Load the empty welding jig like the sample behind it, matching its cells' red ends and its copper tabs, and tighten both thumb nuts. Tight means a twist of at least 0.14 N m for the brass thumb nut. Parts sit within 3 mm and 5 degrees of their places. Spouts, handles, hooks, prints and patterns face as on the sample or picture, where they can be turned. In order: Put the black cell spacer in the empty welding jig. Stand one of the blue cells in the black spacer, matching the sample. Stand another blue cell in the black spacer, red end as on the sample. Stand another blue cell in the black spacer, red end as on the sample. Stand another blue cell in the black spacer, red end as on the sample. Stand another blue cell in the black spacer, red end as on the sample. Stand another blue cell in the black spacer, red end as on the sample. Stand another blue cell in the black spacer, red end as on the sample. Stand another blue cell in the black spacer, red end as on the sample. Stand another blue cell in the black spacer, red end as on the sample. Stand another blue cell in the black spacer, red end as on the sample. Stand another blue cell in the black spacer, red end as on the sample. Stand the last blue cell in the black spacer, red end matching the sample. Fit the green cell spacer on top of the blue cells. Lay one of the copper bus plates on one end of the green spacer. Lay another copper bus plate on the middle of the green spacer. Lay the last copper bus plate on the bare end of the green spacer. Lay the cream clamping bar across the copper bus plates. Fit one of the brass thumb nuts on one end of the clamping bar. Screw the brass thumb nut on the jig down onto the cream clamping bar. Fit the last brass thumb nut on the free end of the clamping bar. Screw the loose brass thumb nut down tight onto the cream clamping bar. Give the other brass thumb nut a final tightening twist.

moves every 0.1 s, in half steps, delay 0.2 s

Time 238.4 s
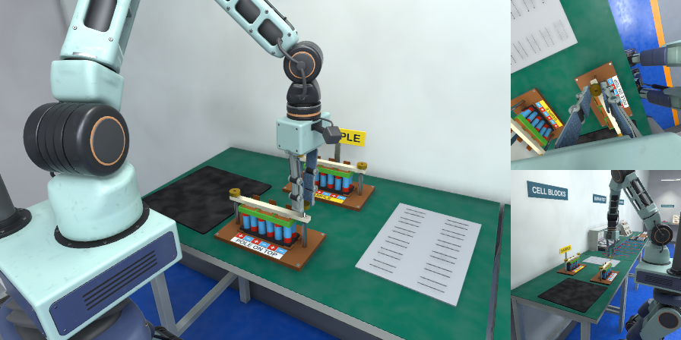C525 R517595408500600500431500428024e451468418

hold
R500500500
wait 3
R500500500
R500504500
R500508500
R500508500
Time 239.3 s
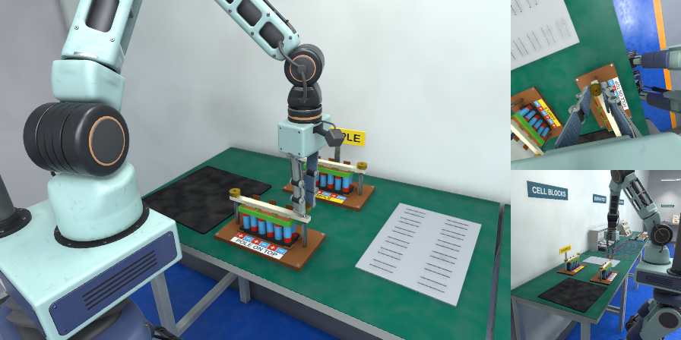C525 R517596408500600500433500426024e452468418

R500508500
R500510500e501508509
R500508500e498508511
R500500500500500500500
R500500500500500500500
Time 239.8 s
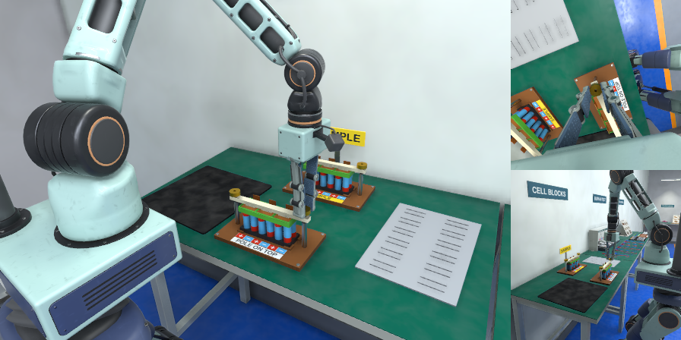C525 R517599408499600501433500426025e453469419

hold
hold
hold
hold
R500500500499506498500
R500500500499542498500
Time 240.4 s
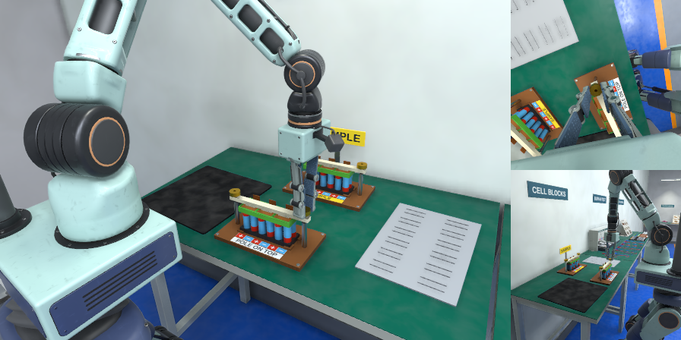C525 R517599408499600501433500426024e453470420

R502500499499582498500e486532551
R502500499499604498500
R502500499499612498500
R502500499500618500500
R502500499500616500500
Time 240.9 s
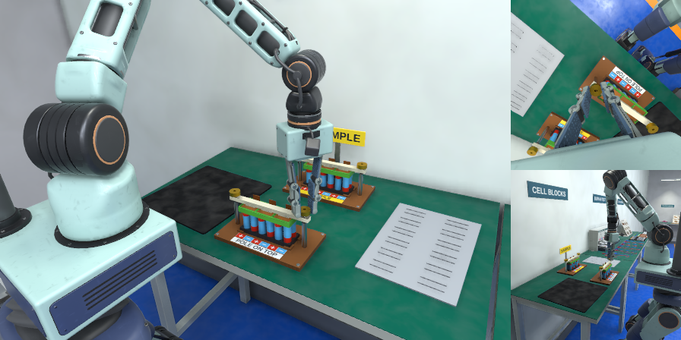C525 R517599408500600501402500481024e450475428

R502500499500618500500
R502500499500616500500e490550546
R502500499500616500500
R502502499500618500500
R502502499500618500500
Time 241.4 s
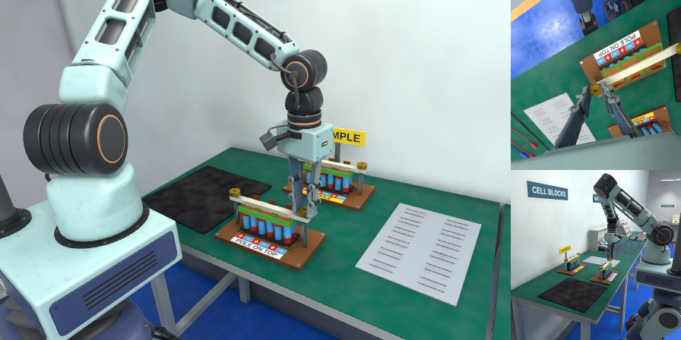C525 R517599407500600501439500580024e447486440

R502500499500616500500
R500500500500616500500e496546527
R502500499500618500500e499534520
R502500499500620500500
R502502499500618500500
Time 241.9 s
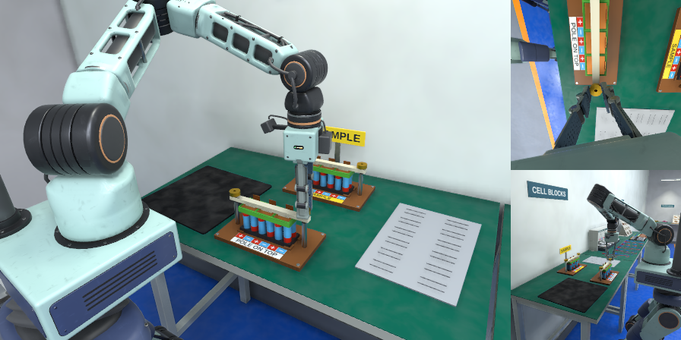C525 R517599407500600500555500584024e445500450

R500502500500618500500
R500502500500618500500e499538517
R500502500500618500500
R502502499500618500500e501510504
R502502499502620499500e501488494
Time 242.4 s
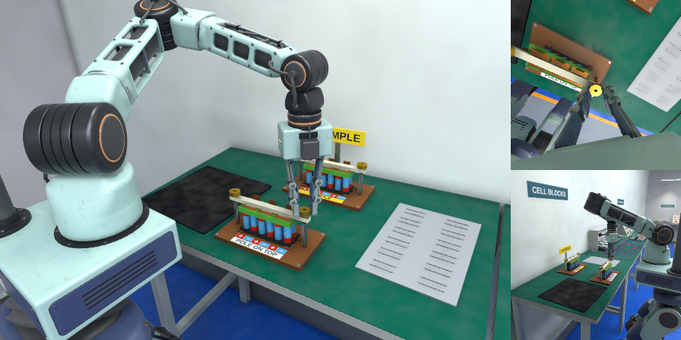C525 R517599407500600500600500499024e445507453

R502502499502620499500
R502502499500618500500e501492497
R502502499499618498500
R502502499500618500500
R502502499500610500500
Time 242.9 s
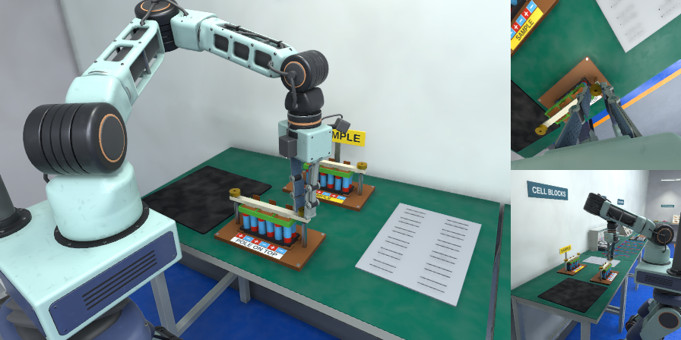C525 R517599407500600500543500410024e445508453

R502502499499568498500
hold
R502502499500504500500
hold
R500500500
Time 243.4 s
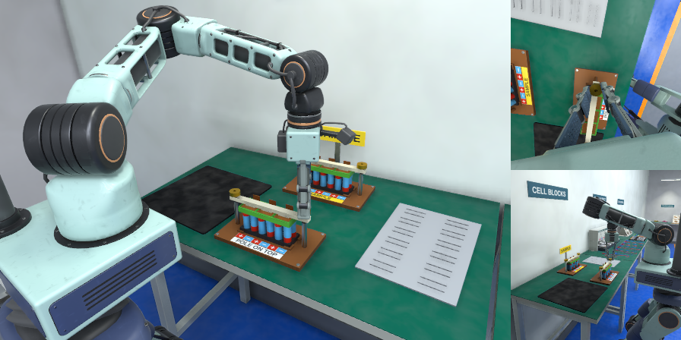C525 R517599407500600500480500402024e445512455

hold
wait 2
R502500499500458500510
R502500499500414500500
R502500499500392500500e501474490
R500500500500386500500
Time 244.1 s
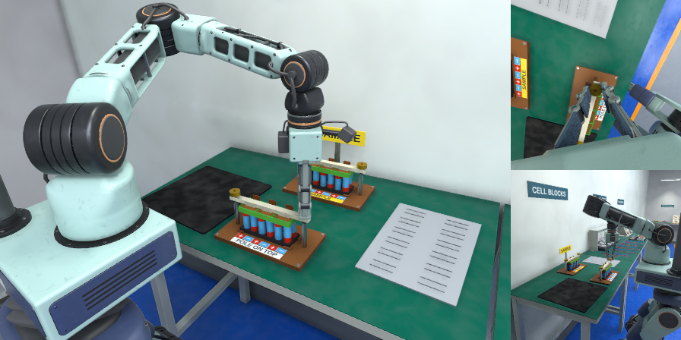C525 R517599407500600500501500400028e445510454

R500500500500382500500
R500500500500382500500
R500500500500382500500
R498500501500384500500e501464480
R500500500500382500500
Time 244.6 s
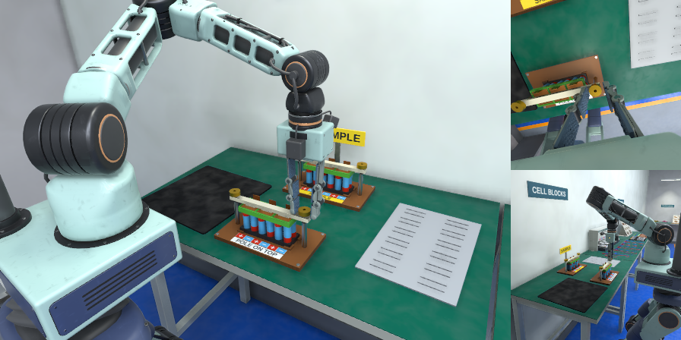C525 R517599407499600500589501455035e446500450

R499500498500382500500
R500500500500382500500
R500500500500382500500
R500500500500382500500
R500498500500382500500
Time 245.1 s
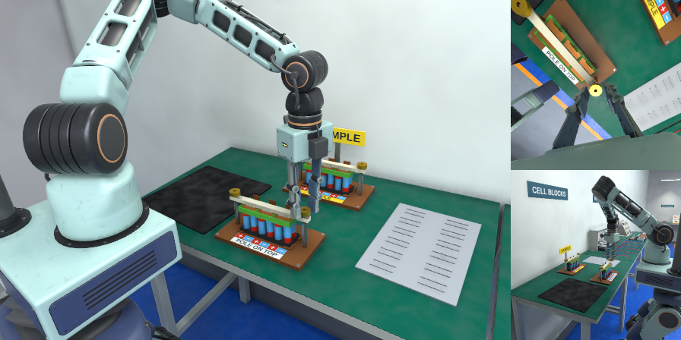C525 R517599407500600500572500569035e448487441

R500498500500384500500
R500500500500384500500
R500500500500380500500
R500500500500380500500
R500500500500384500500e507482474
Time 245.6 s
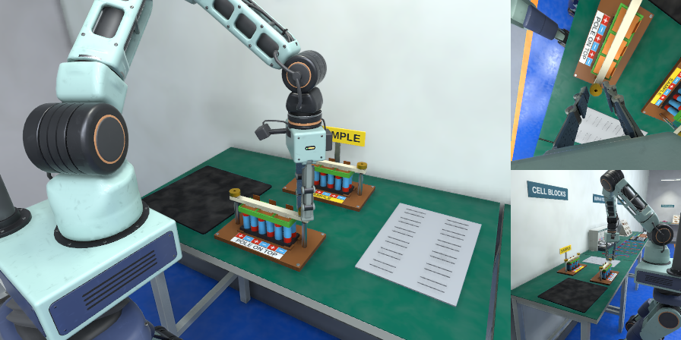C525 R517599407500600500480500598035e450477431

R500500500500382500500e501496494
R498500501500380500500e498502504
R500500500500382500500e498502504
R500500500500382500500e498500501
R500500500500382500500e502494492
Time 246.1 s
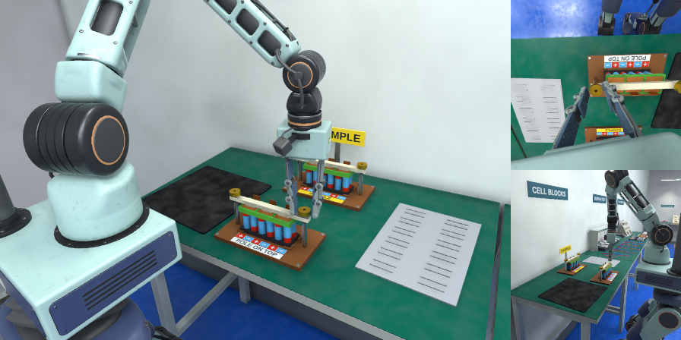C525 R517599408500600501403500525035e451473426

R500500500500380500500
R500500500500396500478
R502500499499476498500
R500500500500556500500e485528546
R498500501500602500500
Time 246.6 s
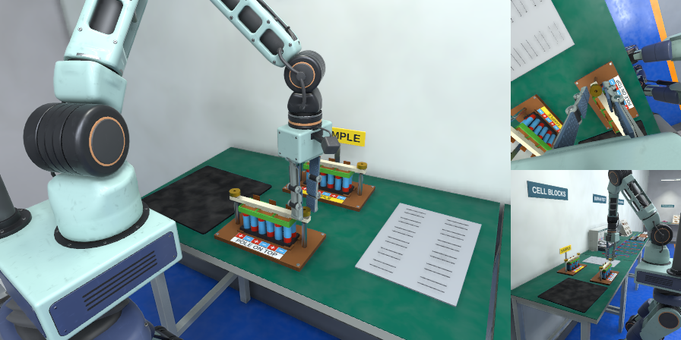C525 R517599408500600500426500433031e453470421

R499500503500614500500
R499500503500620500500
R501500502500620500500
R501500502500620500500
R501500502500616500500
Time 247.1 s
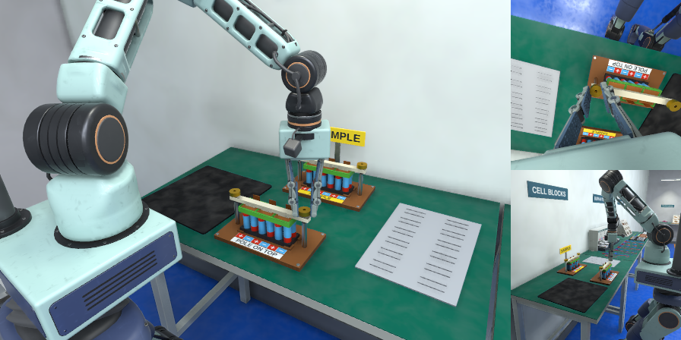C525 R517599407500600500403500524025e449479433

R501500502500618500500
R503500501500620500500e492550539
R503500501500618500500
R503500501500618500500
R503500501500618500500
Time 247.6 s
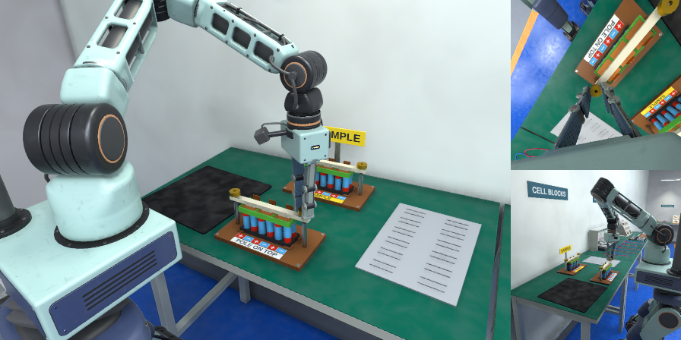C525 R516599407500600500479500598024e446491444

R503500498500620500500
R503500498500618500500
R503500498500618500500
R503500498500618500500
R502500496500618500500
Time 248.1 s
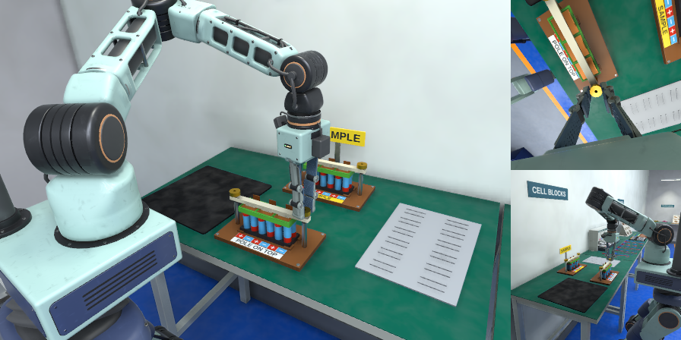C525 R517599408500600500579500562024e445501451

R502500496500618500500
R502500496500618500500e502512506
R501500497500618500500e502492496
R499500496500618500500
R499500496500620500500e502498499
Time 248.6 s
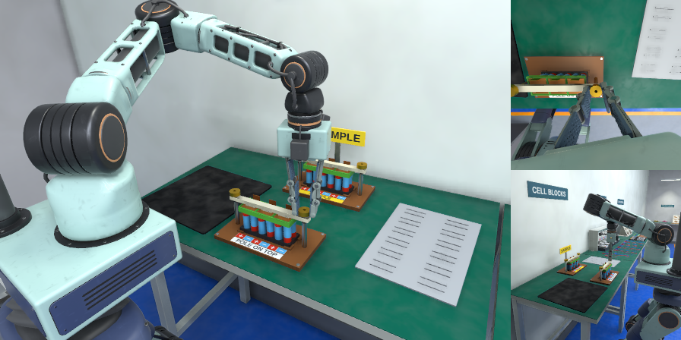C525 R517599408500600500590500457024e445508454

R499500496500618500500e503496498
R498500497500618500500
R499500498500612500500
R499500498500570500500
R499500498500524500500
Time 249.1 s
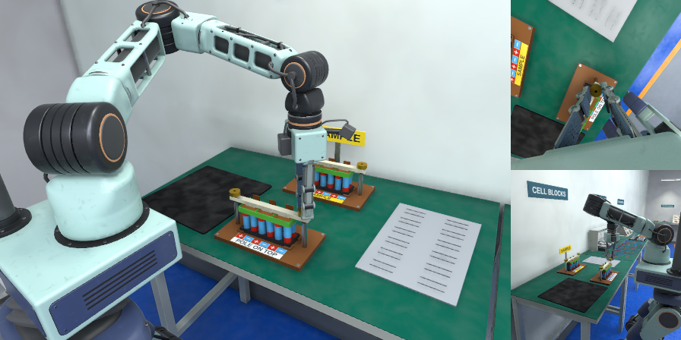C525 R517599407500600500501500400024e445509454

hold
hold
R499500498500458500510e501492497
R497500499500416500500
R499500498500394500500
